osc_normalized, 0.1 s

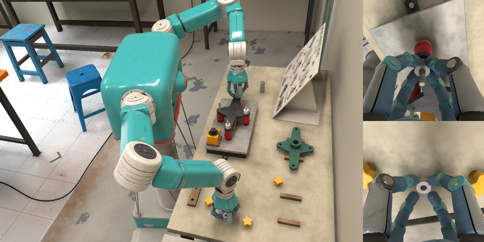R 322 -449 22, -1 0 -100, 33 -95 0, 23, tips 0 -19 123, 17 0 123, 0 18 123, -18 0 123. L 370 89 119, -1 0 -100, 96 28 -1, 13, tips 0 12 124, 14 0 123, 0 -15 123, -13 0 123. Base. Camera 361 -1049 983, -17 74 -66, 99 11 -13

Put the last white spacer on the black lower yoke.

[0.000, -0.002, -0.009, 0.000, 0.000, 0.000, 0.76, 0.000, 0.007, 0.000, -0.008, 0.000, 0.000, 0.000, -0.008, 0.000, 0.008, 0.000, 0.000, 0.000, 0.000, 0.000, 0.000, 0.000, 0.000, 0.99, 0.000, 0.000, 0.000, 0.000, 0.000, 0.000, 0.000, 0.000, 0.000, 0.000, 0.000, 0.000, 0.000, 0.000, 0.000]
